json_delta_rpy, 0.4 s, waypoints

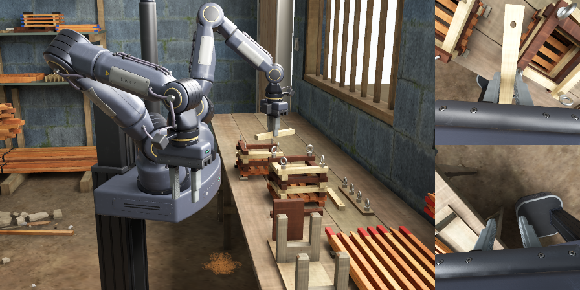R 240 -466 283, 0 0 -100, -99 16 0, 38. L 314 348 234, -1 0 -100, 75 -66 0, 21. Base. Camera 569 -1402 670, -25 93 -27, 97 26 -1

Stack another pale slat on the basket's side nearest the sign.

{"right": {"position": {"x": -0.1, "y": 0.3, "z": 0.2}, "rotation": {"roll": 0.0, "pitch": 0.0, "yaw": 0.5}}, "left": {"position": {"x": -15.2, "y": 98.1, "z": -8.0}, "rotation": {"roll": 0.1, "pitch": -0.3, "yaw": 34.5}, "grip": 0.00}, "base": {"forward": 0.1, "left": -0.2, "turn_left": 0.0}}
